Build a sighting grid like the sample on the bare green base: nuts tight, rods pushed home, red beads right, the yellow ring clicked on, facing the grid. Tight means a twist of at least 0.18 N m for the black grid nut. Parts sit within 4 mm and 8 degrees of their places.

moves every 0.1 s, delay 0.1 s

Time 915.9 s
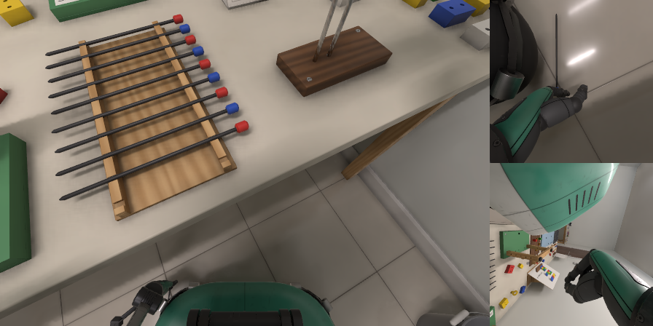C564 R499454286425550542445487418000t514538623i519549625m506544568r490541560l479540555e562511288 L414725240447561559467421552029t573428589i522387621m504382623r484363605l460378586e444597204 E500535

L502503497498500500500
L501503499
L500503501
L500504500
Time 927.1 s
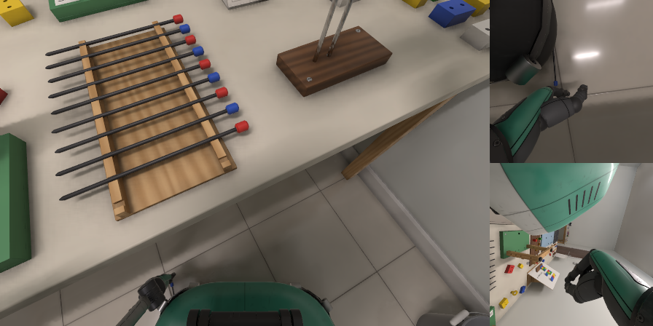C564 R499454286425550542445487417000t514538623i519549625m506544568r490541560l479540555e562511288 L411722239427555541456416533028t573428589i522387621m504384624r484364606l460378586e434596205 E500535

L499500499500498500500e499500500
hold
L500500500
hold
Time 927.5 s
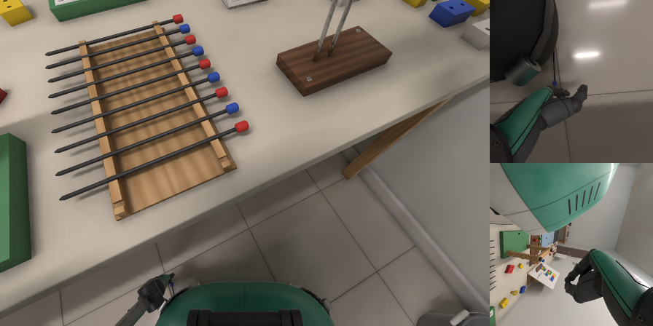C564 R499454286425550542445487418000t514538623i519549625m506544568r490541560l479540555e562511288 L410722237425554539455416530028t573428589i522387621m504384624r484364606l460378586e434595205 E500535

Ri500502500 L501500499
L503502498499500499500
L504504496499499497500
L504504496498498497500
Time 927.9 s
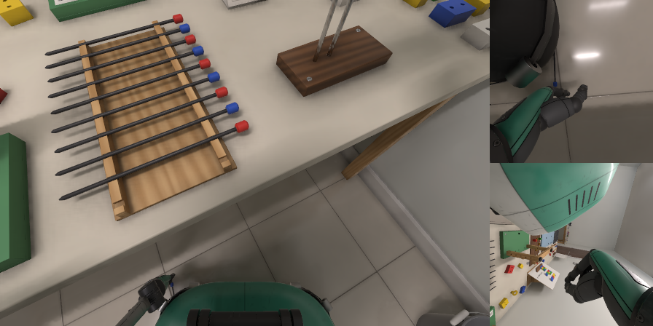C564 R499454286425550542445487418000t514538623i519549625m506544568r490541560l479540555e562511288 L411722237426555538454417531028t573428589i522387621m504384624r484364606l460378586e434595205 E500535

L504504496498498497500
L505504496498498497500
L505504495498499497500
L505504496498498497500
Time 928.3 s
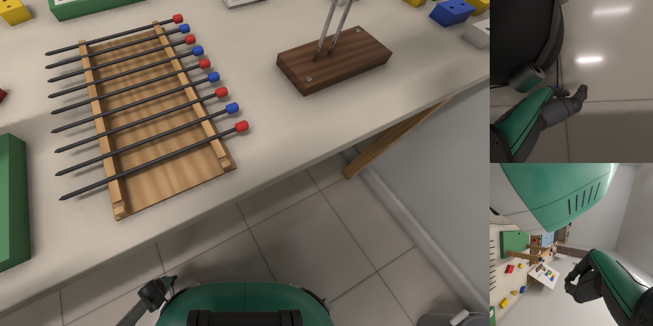C564 R499454286425550542445487418000t514538623i519549625m506544568r490541560l479540555e562511288 L413724235427559535450420532028t573428589i522387621m504384624r484364606l460378586e434596206 E500535

L504504497
L502505498499499499500
L501505499
L500505500
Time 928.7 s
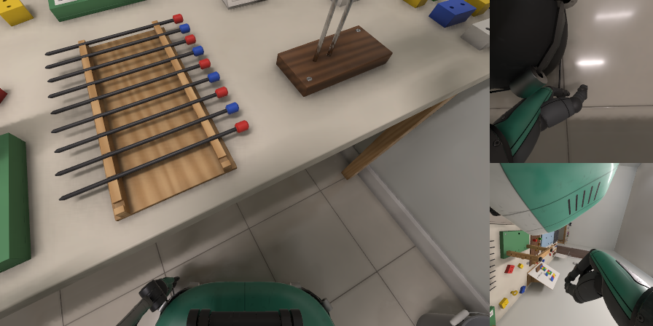C564 R499454286425550542445487418000t514538623i519549625m506544568r490541560l479540555e562511288 L414726234428562532447421533028t573428589i522387621m504384624r484364606l460378586e436596208 E500535

L500504500
L500504500
L500503500
L500503500
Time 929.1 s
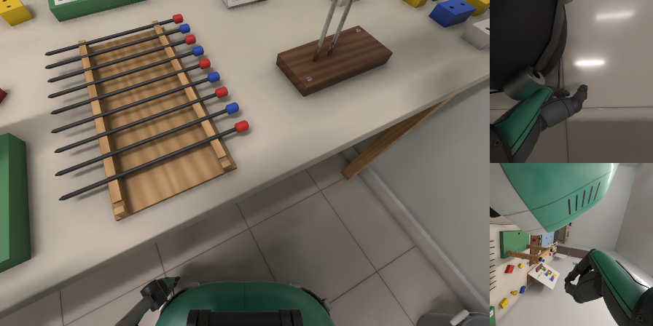C564 R499454286425550542445487418000t514538623i519549625m506544568r490541560l479540555e562511288 L414728234428562532447421533028t573428589i522387621m504384624r484364606l460378586e438597213 E500535

L500502499
hold
L500501500
L500501500
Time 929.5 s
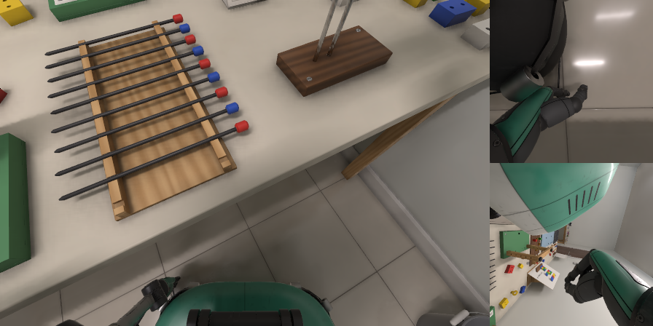C564 R499454286425550542445487418000t514538623i519549625m506544568r490541560l479540555e562511288 L414729234428562532447421532028t573428589i522387621m504384624r484364606l460378586e440597217 E500535

hold
hold
hold
Lm500488495
hold
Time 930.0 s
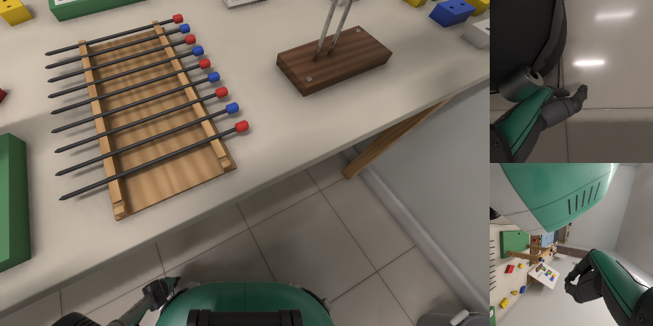C564 R499454286425550542445487418000t514538623i519549625m506544568r490541560l479540555e562511288 L414729234428562532447421532028t573428589i522387621m504383624r484364606l460378586e441597219 E500535

Lm500489496
Lm500494498
Ri500502500 Lm500495498
Lm500494497
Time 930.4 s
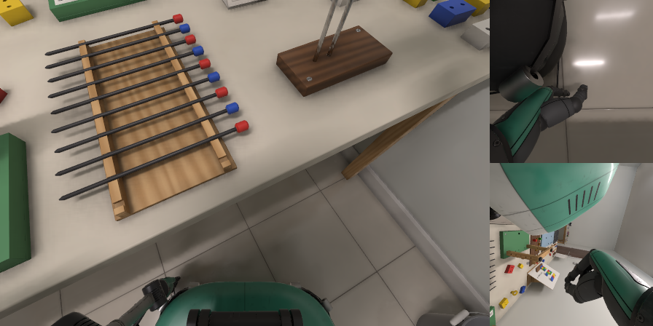C564 R499454286425550542445487418000t514538623i519549625m506544568r490541560l479540555e562511288 L414729234428562532447421533034t573428589i522387621m504372620r484363606l460378586e441597219 E500535

Lm500493497r501501501
Lm499492496
Lm498492496r501502501
Lm497491495r501503501
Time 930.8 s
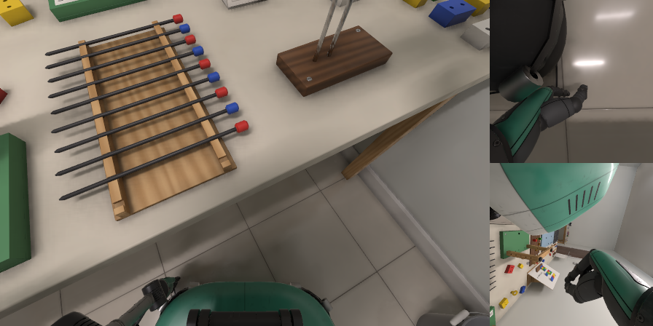C564 R499454286425550542445487417000t514538623i519549625m506544568r490541560l479540555e562511288 L414729234428562532447422533035t573428589i522387621m505369619r484363606l460378586e441597220 E500535

L501500500500500500500m496491494r502502501
Lm495490493
Lm495490492r502500500
L501499501m495490492r502499500
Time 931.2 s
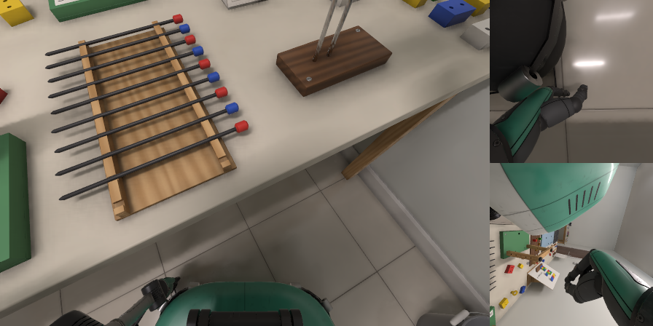C564 R499454286425550542445487417000t514538623i519549625m506544568r490541560l479540555e562511288 L414729233429562532447422533035t573428589i522387621m504370620r484365606l460378586e441597220 E500535

Lm495490492r503500501
Lm495490492r503502503
Lm495491494r504503503
Lm495493496r505504504
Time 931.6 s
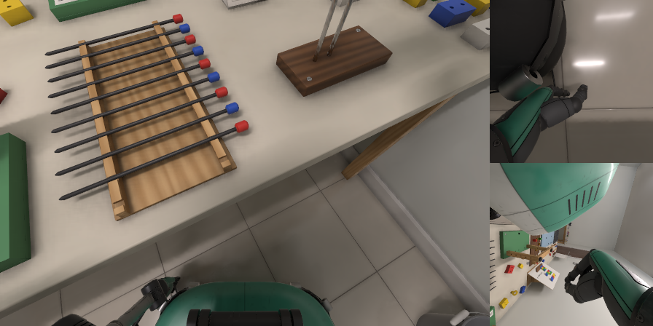C564 R499454286425550542445487418000t514538623i519549625m506544568r490541560l479540555e562511288 L414729234428562532447422533036t573428589i522387621m504367616r483363606l460378586e441597219 E500535

Lm495496499r506504504
L501499501500501500500m495498500r507505503
L500499502500503501500m494499500r507500499
L499498503501505501500r507495494
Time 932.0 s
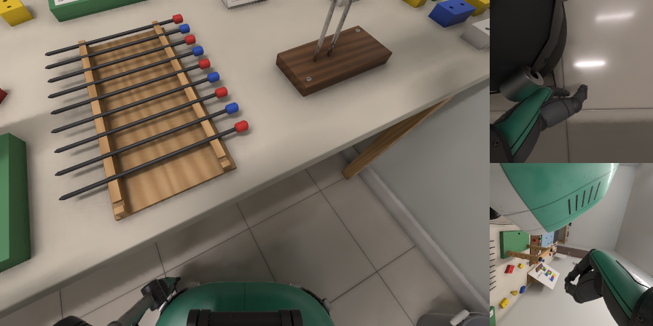C564 R499454286425550542445487418000t514538623i519549625m506544568r490541560l479540555e562511288 L414729234429563533447422534036t573428589i522387621m505369619r484365608l460378586e440597218 E500535

L499497504501507501500r507495494
L500497506501511501500m493497498r505496495
L501497506500514501500m496497497r502501500
L501497507500515501500m499497497r498506506
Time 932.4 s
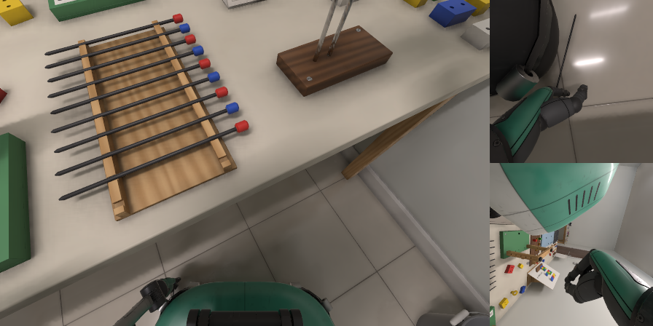C564 R499454285425550542445487418000t514538623i519549625m506544568r490541560l479540555e562511288 L415729236434562542452422540036t573428589i522387621m500368619r488358600l460378586e439597215 E500535

L501497507500516501500m504497497r497509508
L502497508501517500500m508497497
L502498508501518500500m510498498r499505504
Ri500503500 L502498507500517500500m506501501r499502502
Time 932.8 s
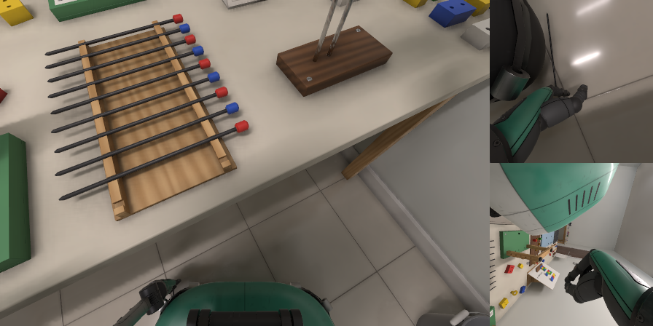C564 R499454285425550542445487417000t514538623i519549625m506544568r490541560l479540555e562511288 L416728239445562556462422549037t573428589i522387621m505366616r485366607l460378586e436597212 E500535

L502497507500517501500m499502502
Ri500502500 L502496507500516500500m495502502
Ri500502500 L502496507500515500500
L502496506500514500500m497501501e487497497
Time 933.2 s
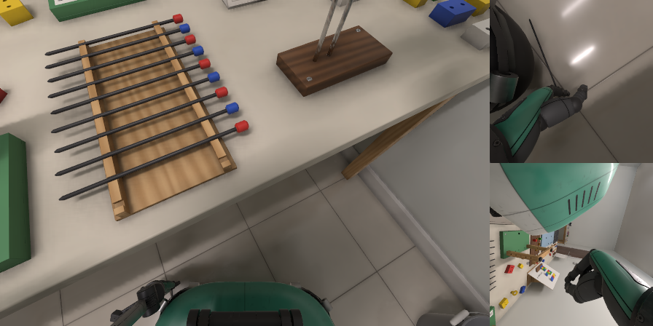C564 R499454285425550542445487417000t514538623i519549625m506544568r490541560l479540555e562511288 L417726243459562567475422557036t573428589i522387621m506368618r484367608l460378586e433596210 E500535

L503496504500513500500e488497498
Rt500502499 L502496503500510500500
L502497502500506500500
L501498501500503500500
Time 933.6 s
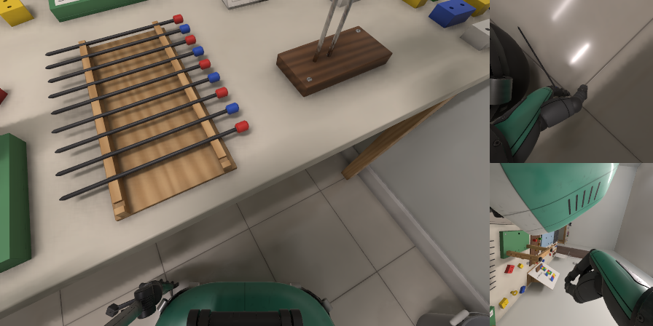C564 R499454286425550542445487417000t514538623i519549625m506544568r490541560l479540555e562511288 L419725245471562573485422560036t573428589i522387621m504368618r484368608l460378586e429595208 E500535

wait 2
Rt501503499
Lm500502501r500497498
Lr500496497
Lr500496497
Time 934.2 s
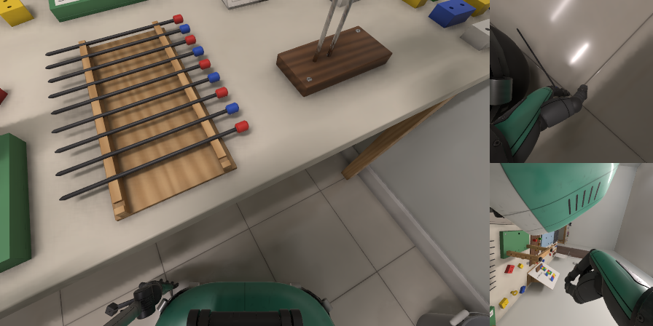C564 R499454286425550542445487418000t514538623i519549625m506544568r490541560l479540555e562511288 L419725245472562573486422561035t573428589i522387621m504369619r484366608l460378586e428594208 E500535

hold
hold
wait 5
L498500498500495500500
L496500496501490500500
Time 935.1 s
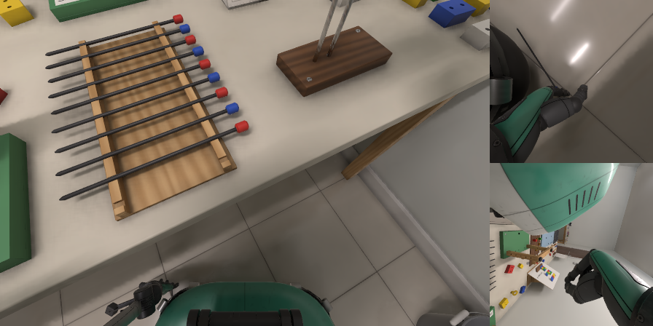C564 R499454286425550542445487418000t514538623i519549625m506544568r490541560l479540555e562511288 L419725245472562573486422560035t573428589i522387621m504370619r484363605l460378586e428594208 E500535

L496501494501487499500
L496501494501487499500
L497501494500487499500
L497500494500487500500
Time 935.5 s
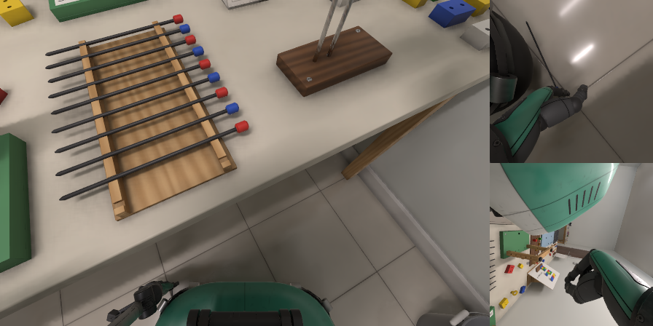C564 R499454286425550542445487418000t514538623i519549625m506544568r490541560l479540555e562511288 L417725243460561568474421556035t573428589i522387621m504370619r484363605l460378586e430595207 E500535

L496500494500487500500
Ri499502500 L497500493501487499500
L497501493501488499500
L498501493501488499500
